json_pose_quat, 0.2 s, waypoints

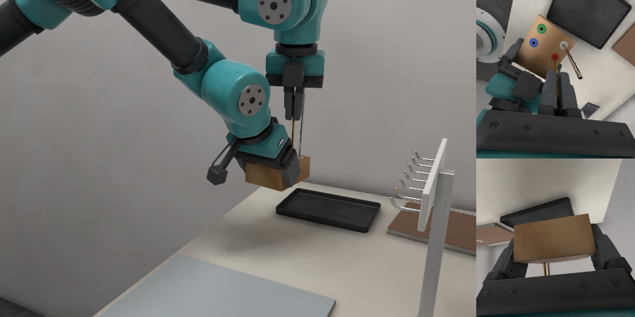R 734 18 117, 38 39 -84, -72 70 0, 80. L 773 19 225, 2 12 -99, 94 -33 -2, 3. Camera 584 -741 392, 11 94 -31, 99 -12 -1
{"right": {"position": [0.734, 0.018, 0.117], "rotation": [0.261, -0.373, 0.883, 0.113], "gripper": 0.080}, "left": {"position": [0.773, 0.019, 0.225], "rotation": [0.041, -0.814, -0.577, -0.044], "gripper": 0.003}}

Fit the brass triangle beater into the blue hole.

{"right": {"position": [0.734, 0.017, 0.117], "rotation": [0.262, -0.373, 0.883, 0.113], "gripper": 0.062}, "left": {"position": [0.773, 0.019, 0.240], "gripper": 0.000}}
